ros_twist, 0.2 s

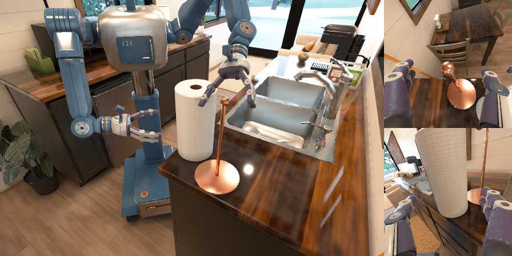R 551 47 149, 0 99 -10, 99 -1 -12, 124, tips 0 -71 146, 12 70 147, -12 70 147. L 707 245 300, 72 -42 -55, -64 -71 -29, 126, tips 0 75 146, 12 -74 147, -12 -73 146. Camera 1183 53 571, -80 16 -58, 20 98 0

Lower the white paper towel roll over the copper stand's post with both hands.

right_twist: {linear: {x: 0.000, y: 0.000, z: 0.000}, angular: {x: 0.00, y: 0.00, z: 0.00}}
right_gripper: {position: 0.124}
right_thumb: {thumb_x: 0.000, thumb_y: 0.000, thumb_z: 0.000}
right_index: {index_x: 0.000, index_y: 0.000, index_z: 0.000}
right_middle: {middle_x: 0.000, middle_y: 0.000, middle_z: 0.000}
left_twist: {linear: {x: 0.000, y: 0.000, z: 0.000}, angular: {x: 0.00, y: 0.00, z: 0.00}}
left_gripper: {position: 0.126}
left_thumb: {thumb_x: 0.000, thumb_y: 0.000, thumb_z: 0.000}
left_index: {index_x: 0.000, index_y: 0.000, index_z: 0.000}
left_middle: {middle_x: 0.000, middle_y: -0.005, middle_z: 0.000}
